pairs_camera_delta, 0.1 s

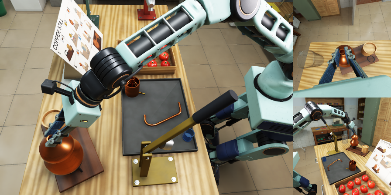R -257 107 551, -66 60 46, -34 -78 53, 20. Base. Camera 1597, 6 -58 -81

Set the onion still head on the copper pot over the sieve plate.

position x=+0 y=+1 z=+1 rotation rx=+0.0 ry=+0.1 rz=+0.0 grip=+14 | base forward=+0 left=+0 turn_left=+0.0
